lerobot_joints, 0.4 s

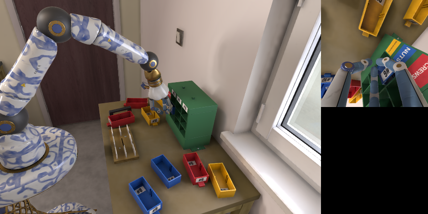R joints -7 30 1 93 -4 40 10, 623 70 114, 30 1 -95, 95 0 30, 12, tips 0 -15 146, 13 6 146, -12 6 146. Torso joints 514. Base. Camera 347 -651 619, 28 80 -53, 95 -31 4
{"j1.pos": -6.9, "j2.pos": 30.0, "j3.pos": 1.2, "j4.pos": 92.8, "j5.pos": -3.7, "j6.pos": 39.8, "j7.pos": 10.1, "grip.pos": 9, "thumb_x.pos": 0.0, "thumb_y.pos": -14.7, "thumb_z.pos": 146.2, "index_x.pos": 12.7, "index_y.pos": 5.7, "index_z.pos": 145.8, "middle_x.pos": -12.4, "middle_y.pos": 6.4, "middle_z.pos": 146.2, "t1.pos": 514.3, "forward.pos": 0.0, "left.pos": 0.0, "turn_left.pos": 0.0}

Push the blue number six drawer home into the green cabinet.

{"j1.pos": -6.8, "j2.pos": 31.6, "j3.pos": 1.2, "j4.pos": 90.5, "j5.pos": -3.7, "j6.pos": 38.8, "j7.pos": 9.9, "grip.pos": 10, "thumb_x.pos": 0.0, "thumb_y.pos": -14.4, "thumb_z.pos": 146.1, "index_x.pos": 13.5, "index_y.pos": 9.3, "index_z.pos": 147.1, "middle_x.pos": -13.4, "middle_y.pos": 7.6, "middle_z.pos": 146.4, "t1.pos": 514.3, "forward.pos": 0.1, "left.pos": 0.0, "turn_left.pos": 0.0}
